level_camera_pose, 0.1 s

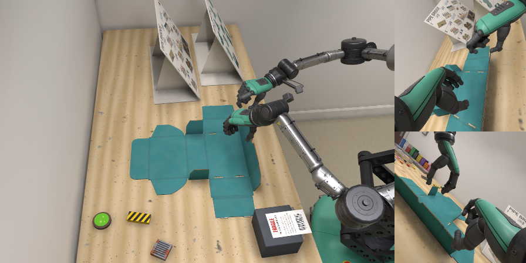R 186 904 962, -49 83 -27, -72 -56 -41, 25, tips 17 19 106, 16 74 108, 6 44 75, -10 40 66, -21 39 60. L 164 880 818, -2 100 1, 69 2 -72, 41, tips 15 -19 125, 21 -74 125, 4 -75 125, -12 -75 122, -28 -77 109. Base. Camera 1001, 1 73 68, 100 -2 0
R546726490451583473428444459025t500500500i500500500m500500500r500500500l500500500 L541720454498600501569502428041t500500500i500500500m500500500r500500500l500500500 B500500500

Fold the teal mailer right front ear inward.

R546726491451583473428444459025 L543720453498600500581502441041
